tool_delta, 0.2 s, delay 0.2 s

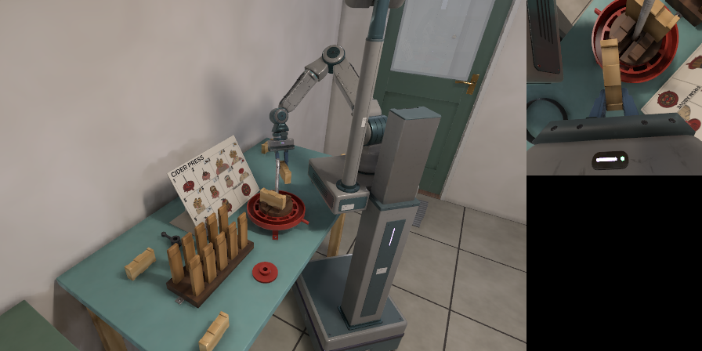R 95 715 1237, 9 93 -36, -97 1 -23, 26. Base. Camera 894, 1 53 85, 100 -1 0

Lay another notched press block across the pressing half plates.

R574548524525500437490 B500500500
